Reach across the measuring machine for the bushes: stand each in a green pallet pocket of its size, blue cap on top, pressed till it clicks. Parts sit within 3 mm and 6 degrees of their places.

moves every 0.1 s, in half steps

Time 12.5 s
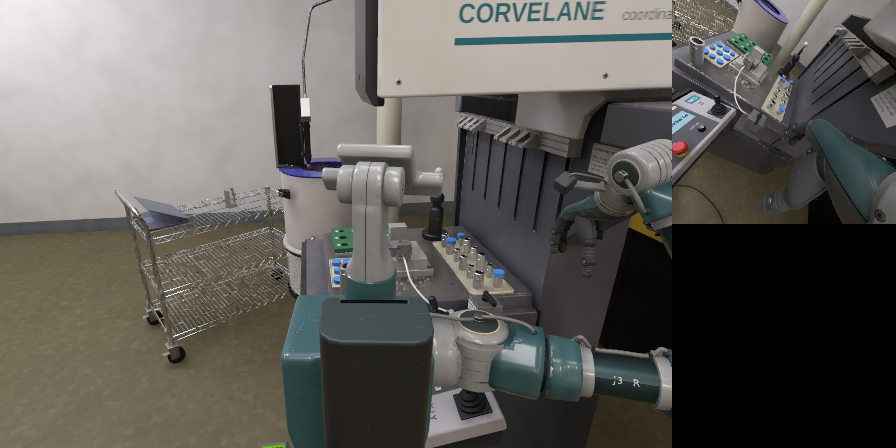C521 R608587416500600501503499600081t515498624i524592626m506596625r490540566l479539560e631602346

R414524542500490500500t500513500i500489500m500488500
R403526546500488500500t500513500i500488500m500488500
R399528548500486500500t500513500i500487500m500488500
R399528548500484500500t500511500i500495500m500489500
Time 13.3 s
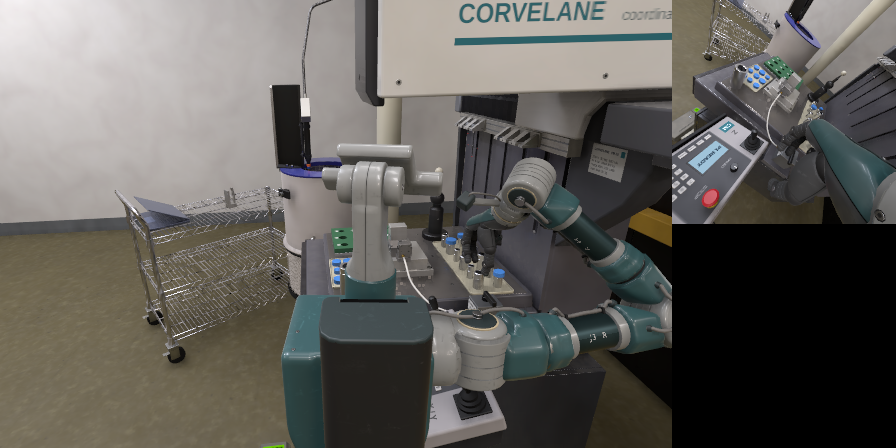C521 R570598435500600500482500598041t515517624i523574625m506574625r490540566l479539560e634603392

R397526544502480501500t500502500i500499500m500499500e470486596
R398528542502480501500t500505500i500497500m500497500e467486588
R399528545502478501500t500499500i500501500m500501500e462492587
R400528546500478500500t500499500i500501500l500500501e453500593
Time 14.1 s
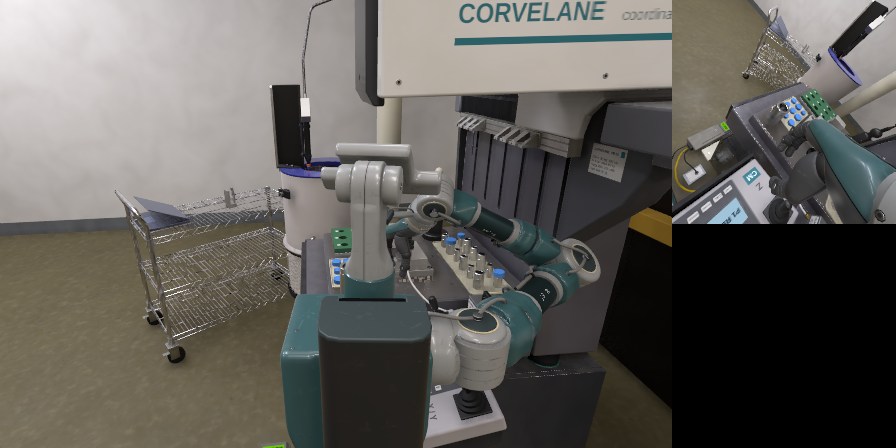C521 R530610454500600500454500589037t515520624i524573625m506573625r490540566l479539560e614601432

R399528545502478501500
R400528546502478501500
R402528548502478501500
R402528548502478501500
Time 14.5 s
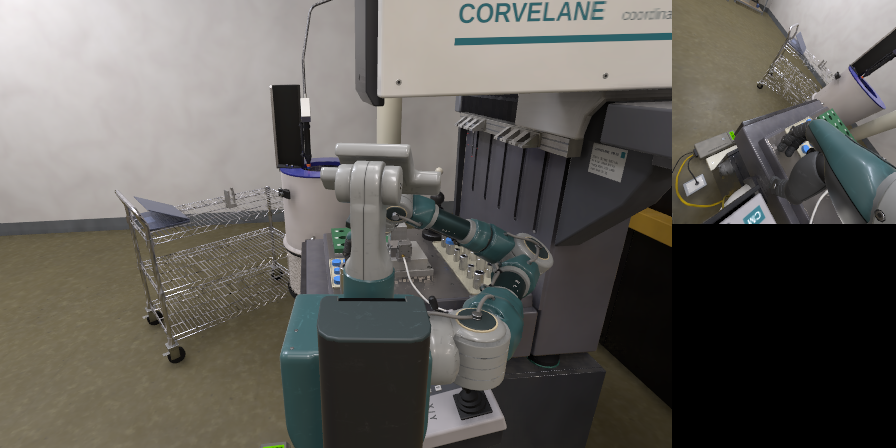C521 R509615464500600500441500581037t515520624i524573625m506573625r490540566l479539560e598604446

R402530548502480501500
R400530546502480501500
R400528546502482501500
R401528549500482503500
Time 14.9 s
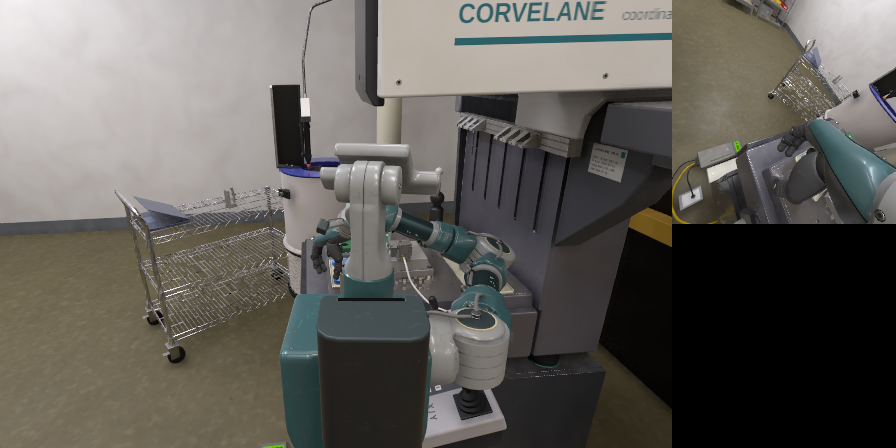C521 R489621473501600500430500572037t515520624i524573625m506573625r490540566l479539560e582607454

R401528549500482503500
R401528549502484501500
R406526546502486501500
R411524545502488501500
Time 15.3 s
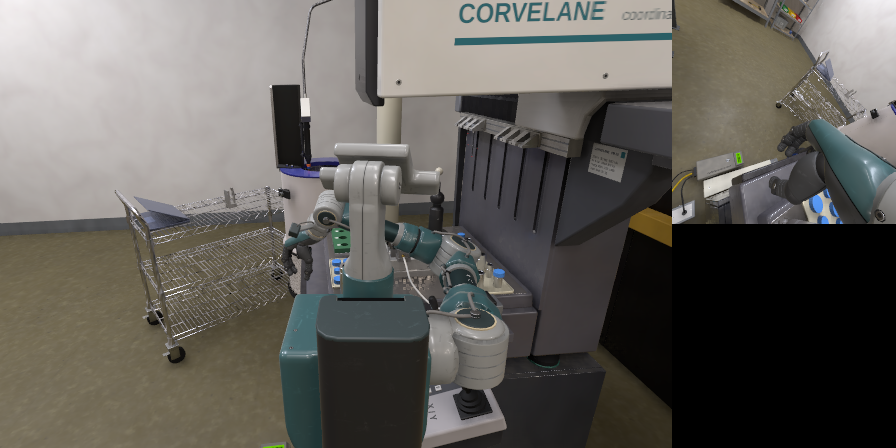C521 R470627483501600500422501563037t515520624i524573625m506573625r490540566l479539560e565608459

R424522539502492501500
R437518532502494501500
R454512523500496503500
R469508517500496503500
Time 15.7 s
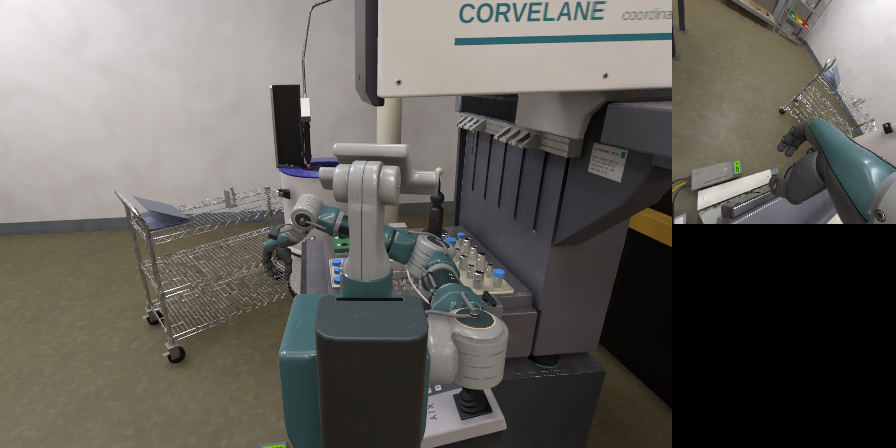C521 R456631490500600500419501559037t515520624i524573625m506573625r490540566l479539560e553609460

R483506509
hold
hold
hold
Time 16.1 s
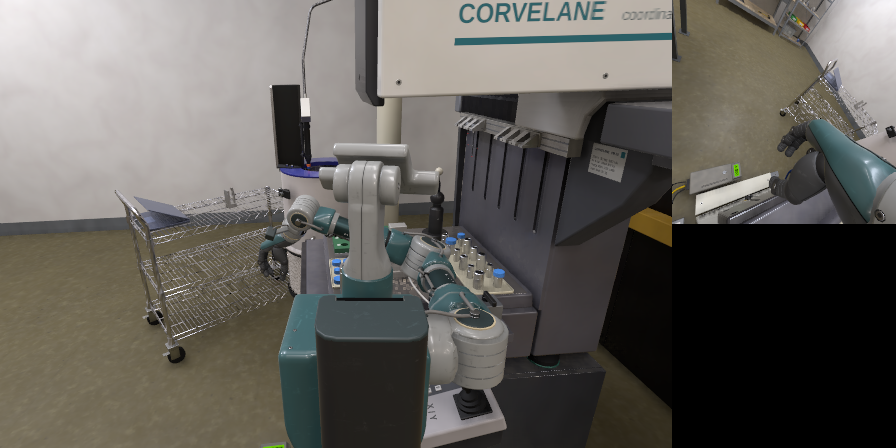C521 R454632491500600500418500558037t515520624i524573625m506573625r490540566l479539560e551609460

hold
hold
hold
R500498497
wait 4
R498494499
R498484499e496490499
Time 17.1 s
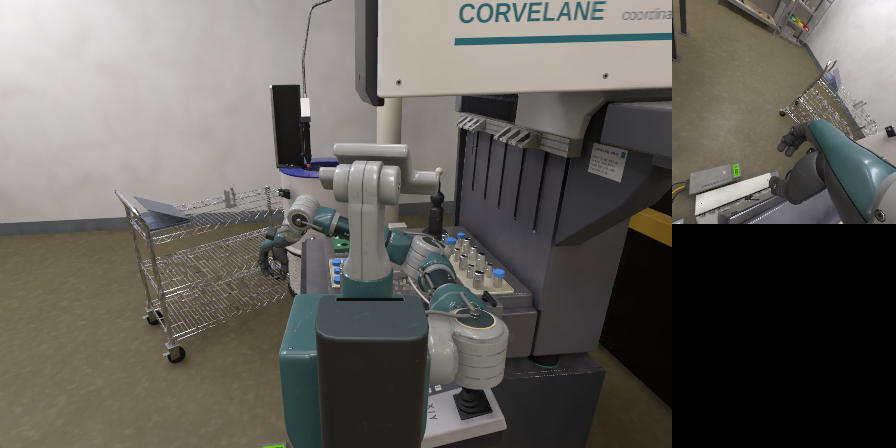C521 R454631491500600500419500558037t515520624i524573625m506573625r490540566l479539560e551609460

R497472498e496478499
R498460496e497462500
R498454496e500456500
R500444497e498448499
